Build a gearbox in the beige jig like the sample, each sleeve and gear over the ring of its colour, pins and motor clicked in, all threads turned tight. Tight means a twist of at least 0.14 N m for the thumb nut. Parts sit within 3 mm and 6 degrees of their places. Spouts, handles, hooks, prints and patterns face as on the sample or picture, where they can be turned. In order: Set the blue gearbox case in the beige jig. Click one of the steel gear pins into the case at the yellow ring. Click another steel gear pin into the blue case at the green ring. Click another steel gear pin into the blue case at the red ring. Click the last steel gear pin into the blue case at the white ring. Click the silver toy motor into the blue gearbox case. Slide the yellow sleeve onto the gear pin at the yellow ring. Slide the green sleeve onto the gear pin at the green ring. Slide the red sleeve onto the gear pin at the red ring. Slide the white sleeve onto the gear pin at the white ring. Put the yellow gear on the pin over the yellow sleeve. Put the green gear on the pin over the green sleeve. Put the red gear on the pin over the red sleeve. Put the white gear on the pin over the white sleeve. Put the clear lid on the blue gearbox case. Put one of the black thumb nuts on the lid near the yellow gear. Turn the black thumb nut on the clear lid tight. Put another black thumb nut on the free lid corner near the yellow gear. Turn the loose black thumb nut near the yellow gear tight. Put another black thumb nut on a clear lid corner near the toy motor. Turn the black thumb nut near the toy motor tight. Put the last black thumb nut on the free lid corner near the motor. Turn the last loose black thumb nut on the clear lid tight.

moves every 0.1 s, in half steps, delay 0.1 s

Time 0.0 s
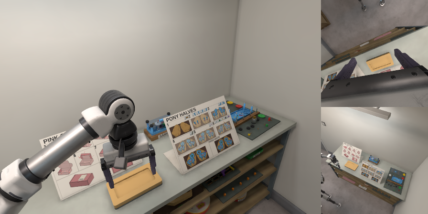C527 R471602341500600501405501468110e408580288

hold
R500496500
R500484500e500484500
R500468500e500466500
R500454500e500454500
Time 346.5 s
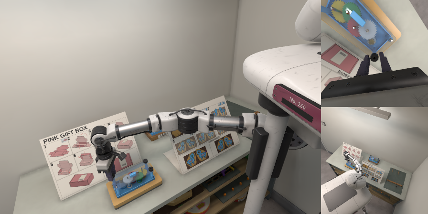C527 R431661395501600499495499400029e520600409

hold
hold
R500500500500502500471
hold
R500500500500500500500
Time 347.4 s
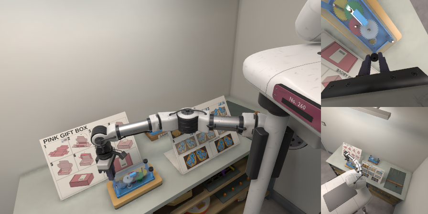C527 R431661395501600499495499400022e520600409

R500500500500568500500
R500500500500602500500
R500500500500614500500
R500500500500614500500
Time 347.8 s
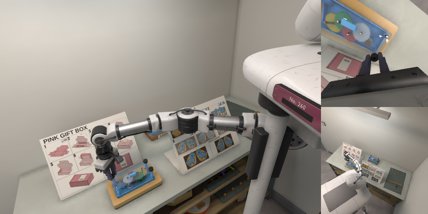C527 R431661395501600499446500416022e520600409

R500500500500614500500
R500500500500616500500
R500500500500616500500
R500500500500616500500
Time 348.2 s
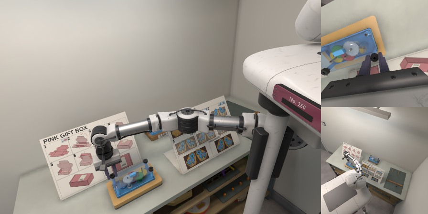C527 R431661395501600499402501482022e520600409

R500500500500616500500
R500500500500614500500
R500500500500614500500e501506502
R500500500501616502500
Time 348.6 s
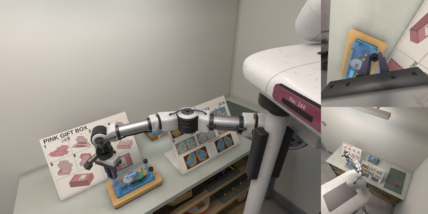C527 R431661395501600499420501560022e520600409

R500500500501616502500
R500500500500616500500
R500500500500614500500
R500500500500614500500
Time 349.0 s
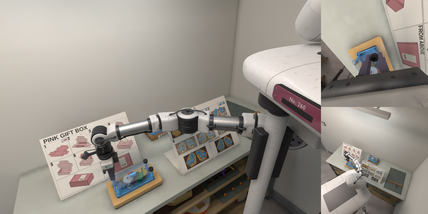C527 R431661395501600499490501600022e520601409

R500500500500616500500
R500500500500616500500
R500500500500616500500
R500500500500614500500
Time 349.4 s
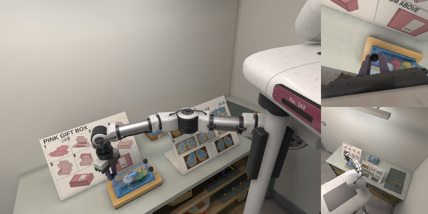C527 R431661395501600499566500575022e520600409

R500500500500614500500
R500500500500616500500
R500500500500616500500
R500500500500616500500
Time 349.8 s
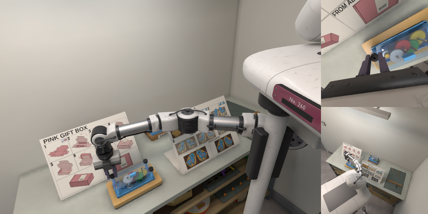C527 R431661395501600499600499502022e520600409

R500500500500614500500
R500500500500614500500
R500500500500616500500
R500500500500592500500
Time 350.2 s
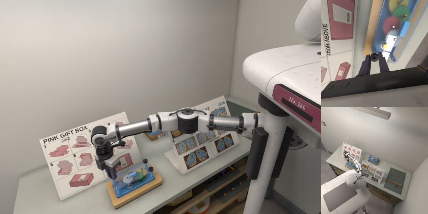C527 R431661395501600499570499428022e520600409

R500500500500546500500
hold
R500500500500502500500
hold
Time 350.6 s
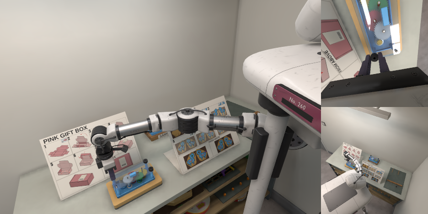C527 R431661395501600499545499410022e520600409

hold
R500500500500500500510
R500500500500500500507
hold
hold
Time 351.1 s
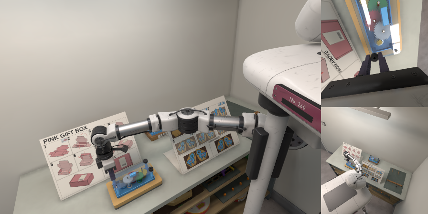C527 R431661395501600499544499410029e520600409

hold
hold
R500500500500474500500
R500500500500430500500
R500500500500398500500
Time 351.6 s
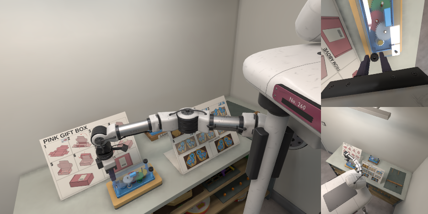C527 R431661395501600499563499422029e520600409

R500500500500388500500
R500500500500386500500
R500500500500386500500
R500500500500386500500
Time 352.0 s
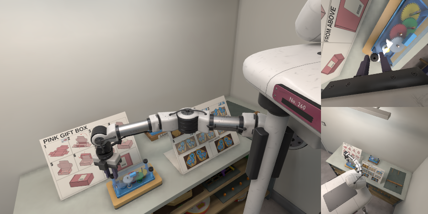C527 R431661395501600499600499492029e520600409

R500500500500384500500
R500500500500384500500
R500500500501386502500
R500500500501386502500
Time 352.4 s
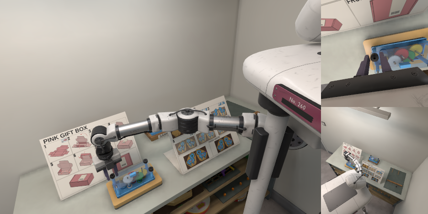C527 R431661395501600499574500567029e520600409

R501500502500386500500
R500500500500384500500
R499500498500384500500
R500500500502386499500
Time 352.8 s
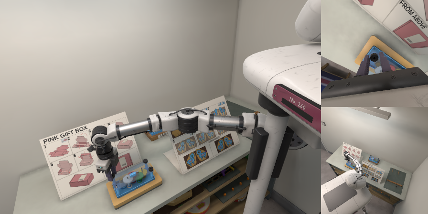C527 R431661395500600499500501600029e521600409

R500500500502386499500
R500500500500386500500
R500500500500384500500
R500500500500384500500
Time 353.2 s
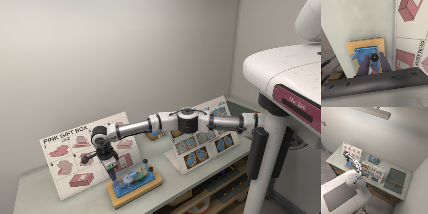C527 R431661395500600499427501569029e521600409

R500500500500386500500
R500500500499386498500
R500500500500386500500
R499500498500386500500
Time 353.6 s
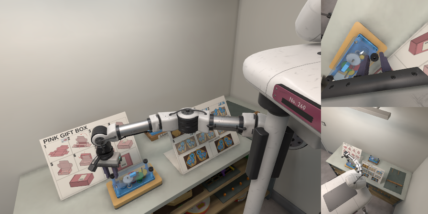C527 R431661395500600499400500493029e521600409

R500500500500386500500
R500500500502384499500
R500500500502384499500
R500500500500386500500
